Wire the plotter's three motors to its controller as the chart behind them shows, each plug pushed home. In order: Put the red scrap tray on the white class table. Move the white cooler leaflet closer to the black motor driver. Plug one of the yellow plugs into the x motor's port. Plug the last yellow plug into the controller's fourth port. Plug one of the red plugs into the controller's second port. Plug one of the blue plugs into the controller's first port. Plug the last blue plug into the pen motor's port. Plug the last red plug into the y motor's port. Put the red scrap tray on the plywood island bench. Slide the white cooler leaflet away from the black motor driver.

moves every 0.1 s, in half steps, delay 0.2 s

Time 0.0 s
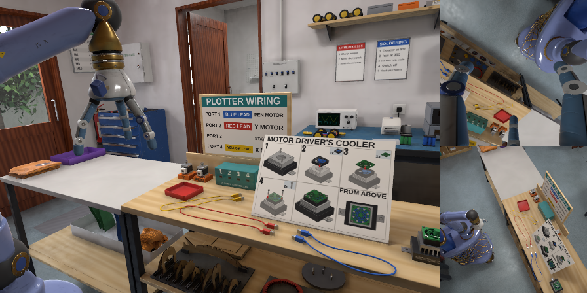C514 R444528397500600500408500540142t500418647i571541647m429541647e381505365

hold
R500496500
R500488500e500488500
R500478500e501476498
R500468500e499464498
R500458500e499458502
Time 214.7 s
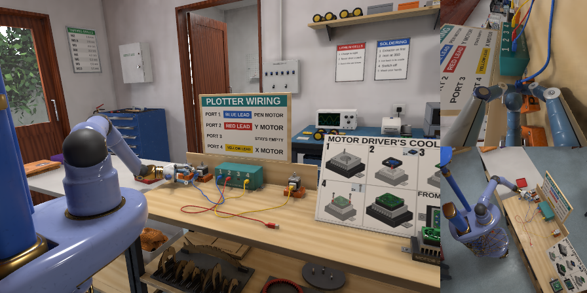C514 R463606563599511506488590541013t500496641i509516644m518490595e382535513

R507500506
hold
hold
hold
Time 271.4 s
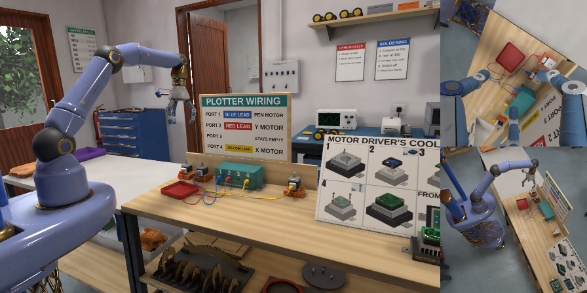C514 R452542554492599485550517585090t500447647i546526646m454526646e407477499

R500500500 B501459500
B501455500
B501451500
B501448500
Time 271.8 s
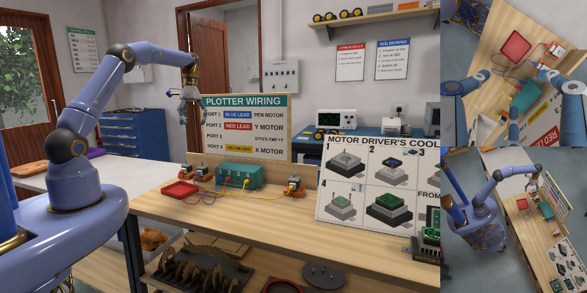C514 R468542545492599486550517585090t500447647i546526646m454526646e424477489

B501445500
B501442500
B501441500
B502439500
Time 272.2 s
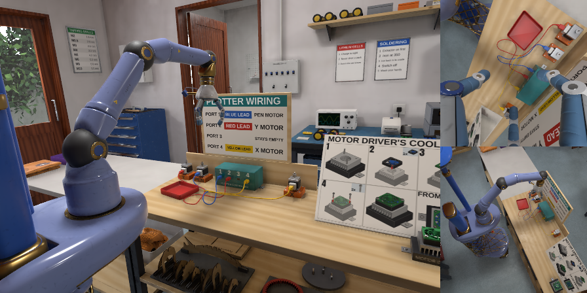C514 R487542534491599486550517585090t500447647i546526646m454526646e445477478

B502437500
B501435500
B501434500
B502434500
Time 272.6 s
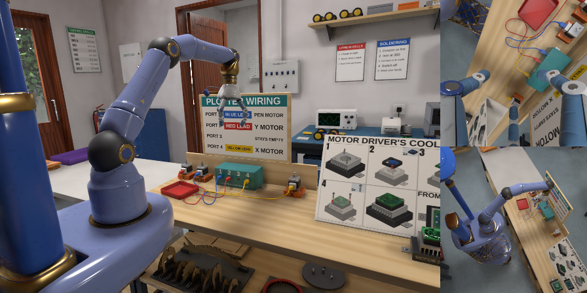C514 R508542523491599486550517585090t500447647i546526646m454526646e462477469

B502433500
B502432500
B501433500
B501434500
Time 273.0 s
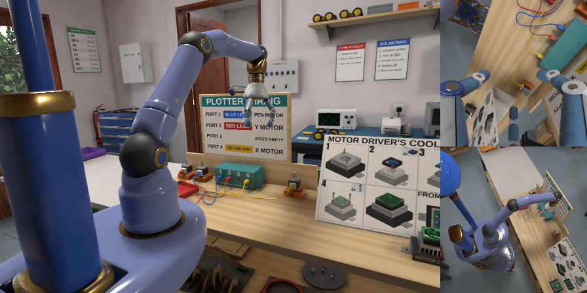C514 R532542509491599486550517585090t500447647i546526646m454526646e486477455

B501436500
B502436501
B502438500
B502440500
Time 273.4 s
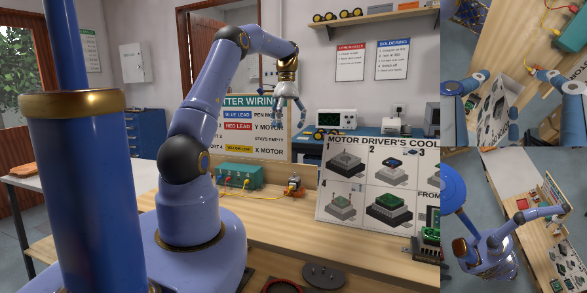C514 R556542495491599486550517585090t500447647i546526646m454526646e511477441

B501443500
B501445500
B501448500
B501451500
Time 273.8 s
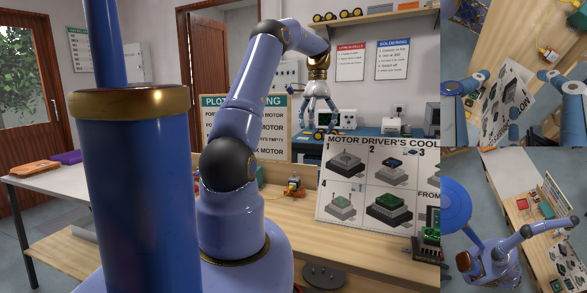C514 R581542482491599486550517585090t500447647i546526646m454526646e538477426

B501454500
B501458500
B501462500
B501466500
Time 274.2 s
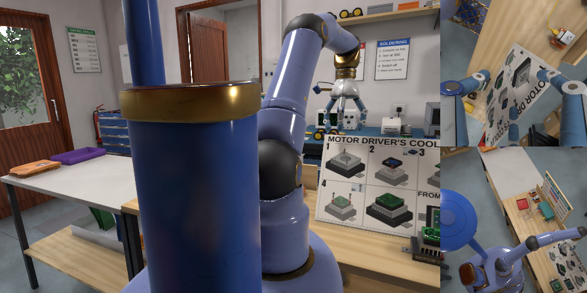C514 R597542473491599486550517585090t500447647i546526646m454526646e552477419

B501470500
B501475500
B500479500
B500484500
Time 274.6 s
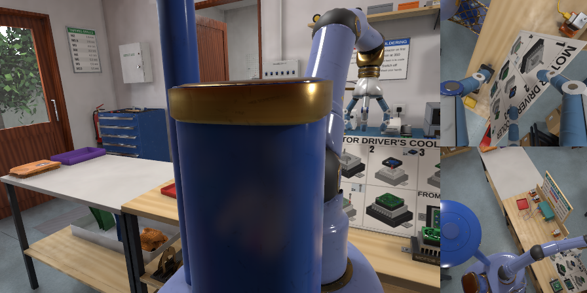C514 R611542466491599486550517585090t500447647i546526646m454526646e565477411

B500488500
B500493500
hold
hold
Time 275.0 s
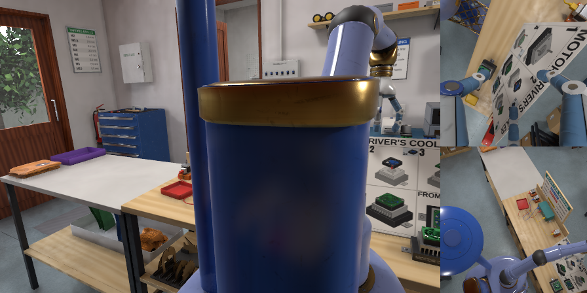C514 R617542462491599486550517585090t500447647i546526646m454526646e571477408

hold
hold
R512504503
R523508508
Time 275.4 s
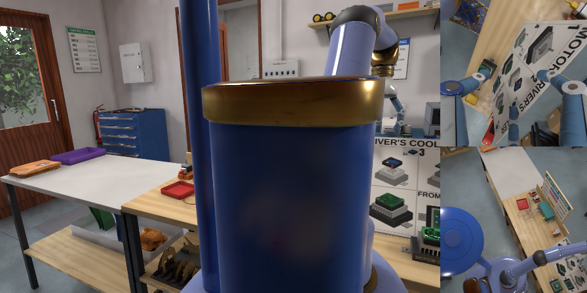C514 R617542462491599486550517585090t500447647i546526646m454526646e572477407

R543514516
R559520521
R566522523
R564522524500500500500
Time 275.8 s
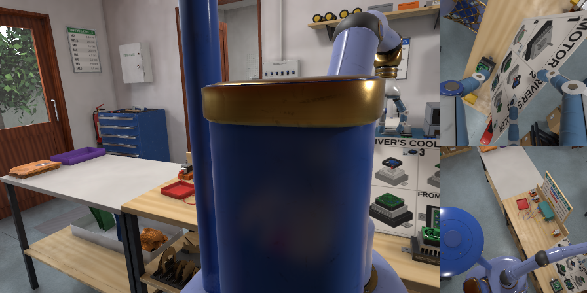C514 R622543464491599486550517585090t500447647i546526646m454526646e576482410

R550518521
R532514511
R513506504
hold
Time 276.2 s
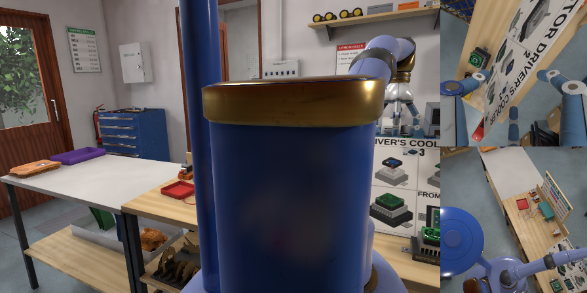C514 R635548468491598485550517585090t500447647i546526646m454526646e588500417

hold
R497502510
R494508515e518558518
R491520518e508540515
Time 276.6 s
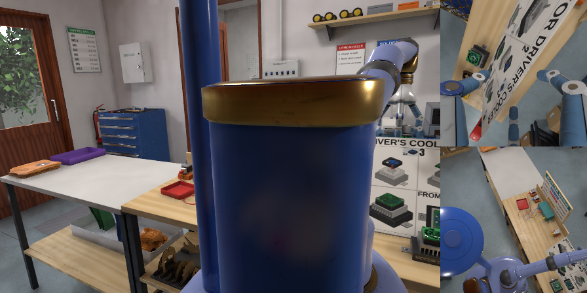C514 R637548469491599485550517585090t500447647i546526646m454526646e591505418

R489528518e491500510
R491532510e474460503
R494536498e468440495
R493536488e468436489
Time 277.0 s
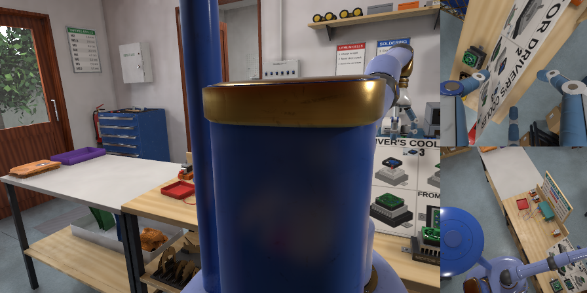C514 R635553473491598485550517585090t500447647i546526646m454526646e590509421

R490532483e472446488
R490524485e480460490
R493516490
R498506493
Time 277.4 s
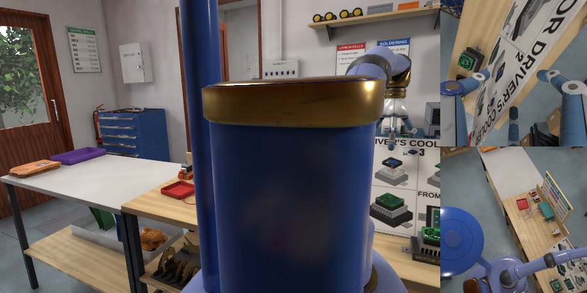C514 R633560471491598485550517585090t500447647i546526646m454526646e585500419

R499502498
hold
hold
hold
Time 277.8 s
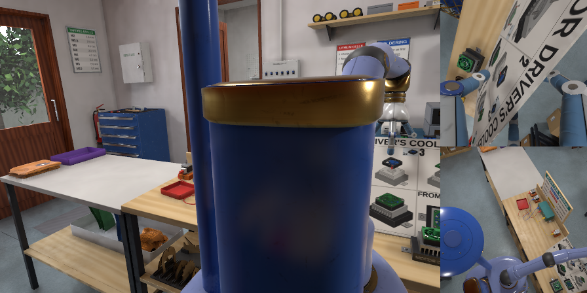C514 R632562469491599485550517585090t500447647i546526646m454526646e583497418

hold
R502498501
hold
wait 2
Rt500505500i495497500m505497500
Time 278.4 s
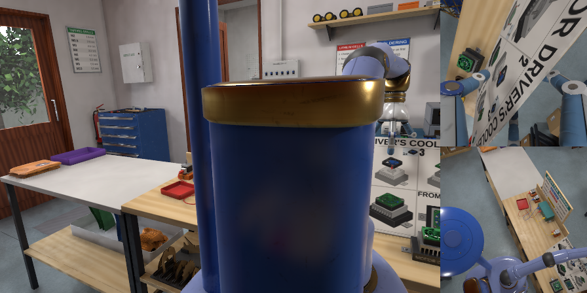C514 R632562469491599485550517585090t500447647i546526646m454526646e584497418

hold
Rt500505500
Rt500505500i496498500m504497500
Rt500505500i496498500m504498500
Rt500505500i496498500m504498500
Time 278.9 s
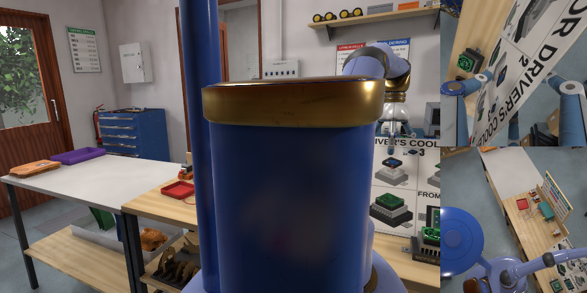C514 R632562469491599485550517585080t500452647i541524646m459524646e584497418

Rt500505500i496498500m504498500
Rt500505500i496498500m504498500
Rt500505500i496498500m504498500
Rt500505500i496497500m504498500
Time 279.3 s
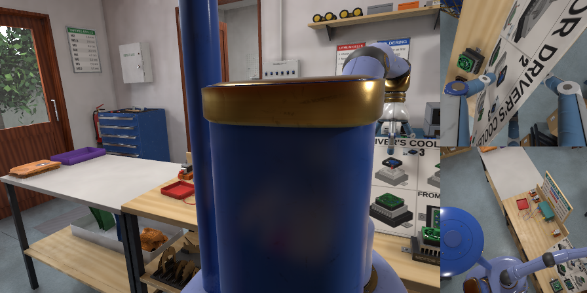C514 R632562469491599485550517585069t500458647i537521646m463521646e584497418

Rt500505500i496497500m504498500
Rt500505500i496497500m504498500
Rt500506500i496498500m504498500
Rt500505500i496498500m504497500
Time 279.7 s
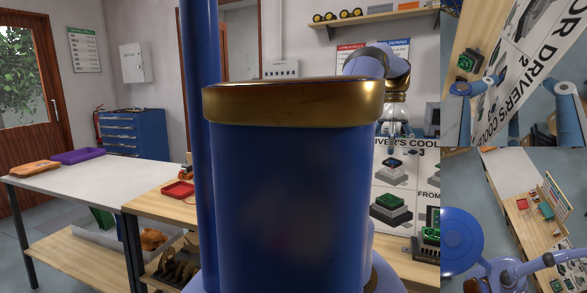C514 R632562469491599485550517585058t500464647i532518646m468519646e584497418

Rt500505500i496498500m504497500
Rt500505500i496498500m504498500
Rt500505500i496498500m504498500
Rt500505500i496498500m504498500
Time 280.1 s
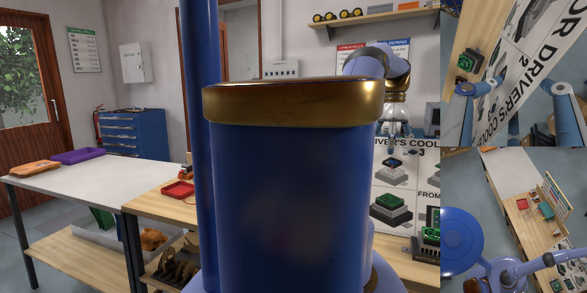C514 R632562469491599485550517585046t500471647i528516646m472516646e584497418

Rt500505500i496498500m504498500
Rt500505500i496498500m504498500
Rt500505500i496498500m504498500
Rt500505500i496498500m504498500
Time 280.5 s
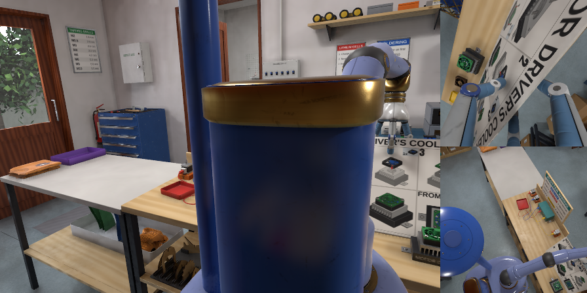C514 R632562469491599485550517585034t500478647i523513646m477513646e584497418

Rt500500499i496497500m504498500
Rt500499499i496497500m504497500
Ri496497500m504497500
Ri496498500m504497500
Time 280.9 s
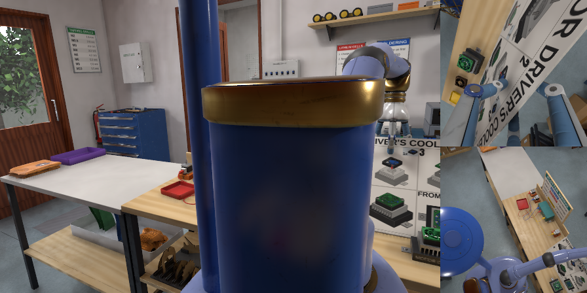C514 R632562469491599485550517585027t500480647i519511647m481511646e584497418

Ri496498500m504498500
Ri496498500m504498500
Ri496498500m504498500
Ri496498500m504498500
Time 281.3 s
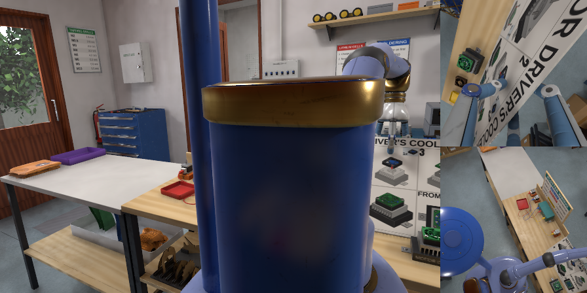C514 R632562469491599485550517585019t500479646i514508647m486508647e584497418

Ri496497500m504497500
Ri495497500m504497500
Ri495497500m504497500
Ri495497500m505498500
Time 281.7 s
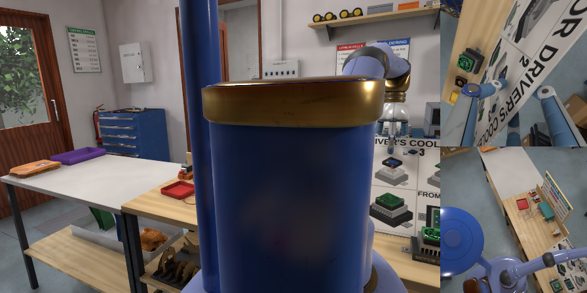C514 R632562469491599485550517585013t500479646i510506647m490506647e584497418

Ri496498500m505498500
Rt500507497i491495494m509495494
Rt500501500i497499499m503498499
Ri497499499m503499499
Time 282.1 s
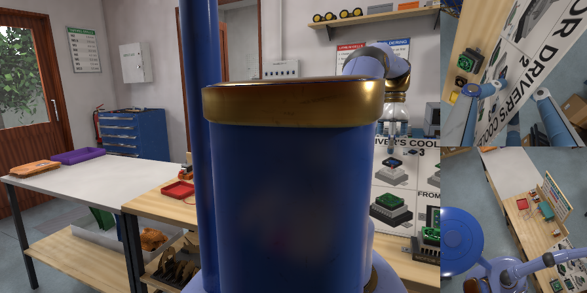C514 R632562469491599485550517585008t500479646i507503648m493503648e584497418

Rt500508496i484493490m516493490
Rt500520490i471486477m528486477
Rt500525485i465483467m534483468
Ri466485469
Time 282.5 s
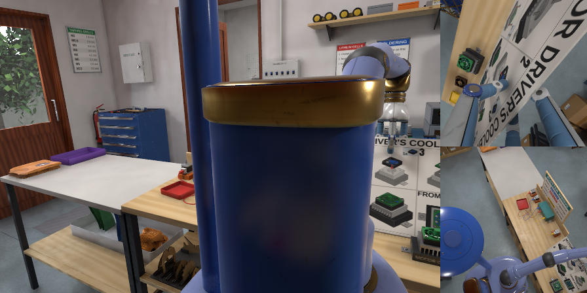C514 R632562469491599485550517585002t500483645i505499646m495500646e584497418

Rt500521487
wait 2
R498498501500496500500
R491498502500490500500
R483498501500484500500
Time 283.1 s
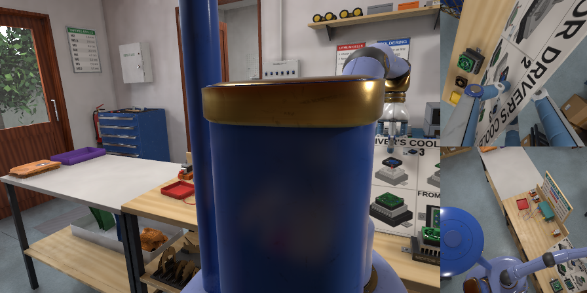C514 R632562469491598485550518585000t500485644i505499646m495499645e584497418

R474500503501482498500
R467500505502482499500
R463498504500486500500
R460498507500490500500
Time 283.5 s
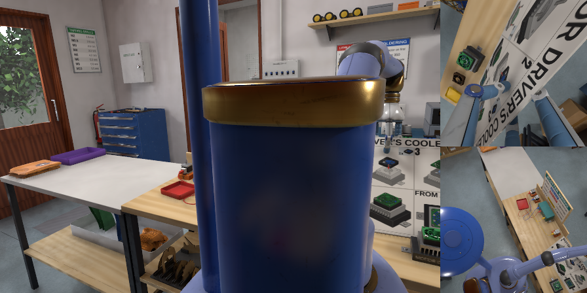C514 R628562470493598484540518590000t500486643i504499646m495499645e581495418

R457500511502492501500
R455500512
R452498514
R449498517
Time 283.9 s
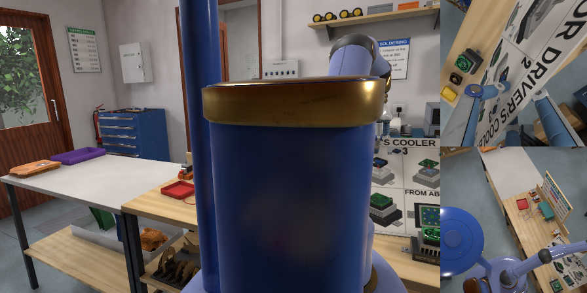C514 R620562471494598484534517593000t500486643i504499646m495499645e576490417

R449498517
R449500517
R449500517
R452498515i467485469
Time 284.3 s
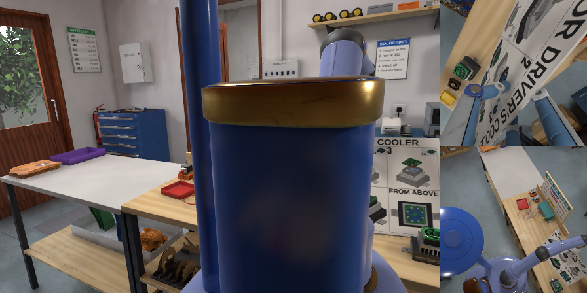C514 R609562474494598484533518593000t500486643i504499646m495499645e570486418

R456498517
R466500511500502500500
R477500508
hold
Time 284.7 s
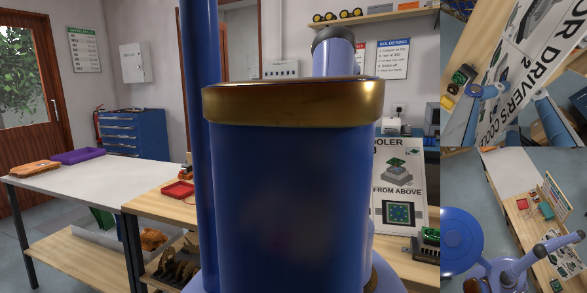C514 R599562478494598483533518593000t500486643i505499646m495499645e565485418

R498498501
hold
hold
R496498501
R491498504
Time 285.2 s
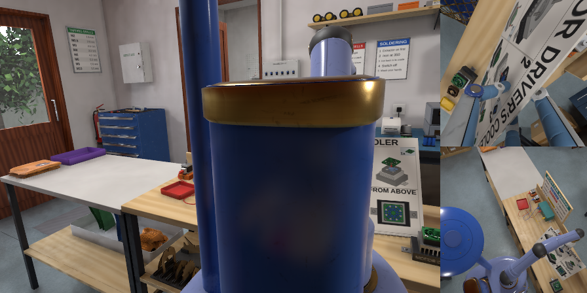C514 R597562478494598483534518592000t500486643i505499646m495499645e564485419

R484500506502502499500
R479500507
R475498507502504501500
R475498507
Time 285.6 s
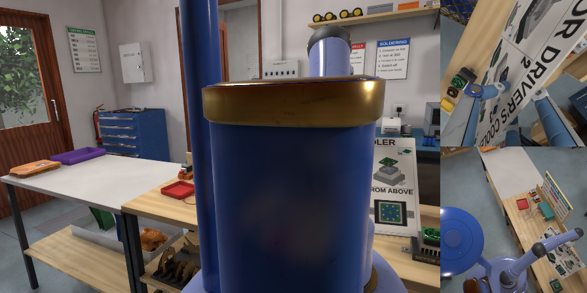C514 R595562479494598484534517592000t500486643i505499646m495499645e563484419

R477500506500506500500
R478500504500508500500
R482500503502508501500
R485498502502508501500
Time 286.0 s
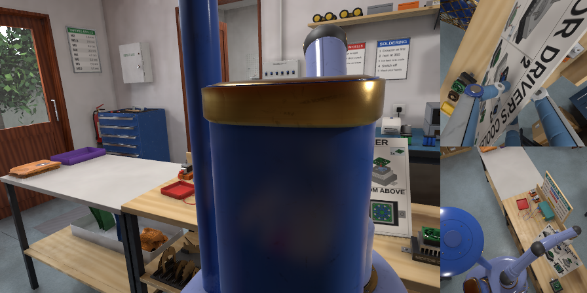C514 R590562480493598483537518591000t500486643i505499646m495499645e561484419

R491498502502508499500
R496500501502506499500
R498500499502504501500
hold
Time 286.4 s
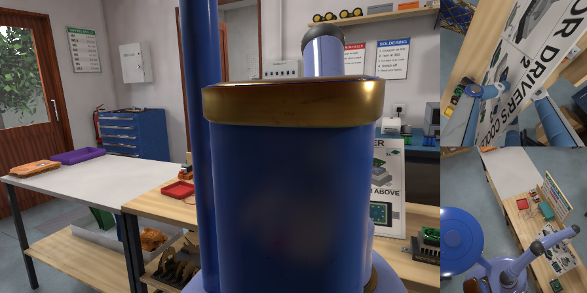C514 R587562481493598484542517589000t500486643i505499646m495499645e559483418

hold
Rt500516491i473488478m526488479
Rt500506497i490495494m510495494
Rt500499500i501500500m499500500
Rt500499500i501501500m499500500
Rt500499500i501501499m499500499
Rt500498500i501501499m499500499
